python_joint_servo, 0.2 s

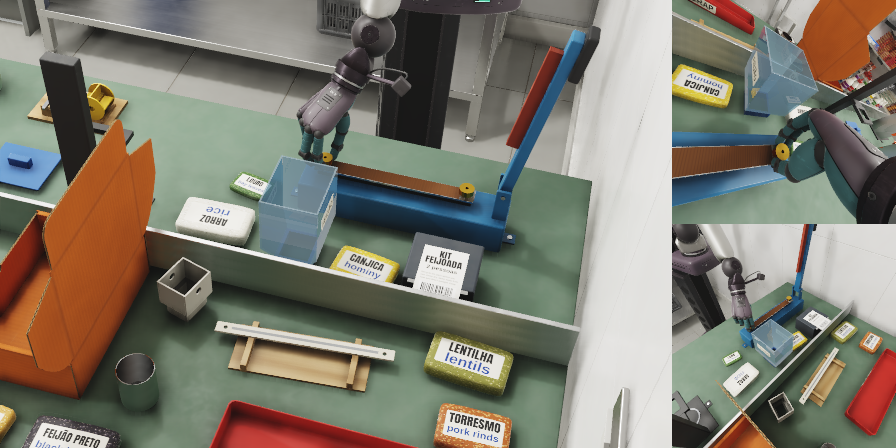R joints 23 42 3 104 84 -18 -65, 555 -225 923, 1 -2 -100, 69 -73 2, 19, tips 15 27 125, 24 61 125, 7 62 124, -10 41 57, -22 41 52. Torso joints 742. Base. Camera 1843 -239 2055, -70 2 -71, -1 100 4
arm.servo_j([0.404, 0.732, 0.060, 1.817, 1.472, -0.312, -1.127])
arm.gripper.move(0.019)
arm.move_thumb(0.015, 0.027, 0.125)
arm.move_index(0.024, 0.061, 0.125)
arm.move_middle(0.007, 0.062, 0.124)
arm.move_ring(-0.010, 0.041, 0.057)
arm.move_little(-0.022, 0.041, 0.052)
torso.move(0.742)
base.move(0.000, 0.000, 0.000)

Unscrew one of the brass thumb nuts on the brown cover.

arm.servo_j([0.761, 0.758, 0.341, 1.825, 0.844, -0.092, -1.133])
arm.gripper.move(0.004)
arm.move_thumb(0.015, 0.042, 0.121)
arm.move_index(0.023, 0.057, 0.123)
arm.move_middle(0.006, 0.059, 0.123)
arm.move_little(-0.021, 0.041, 0.051)
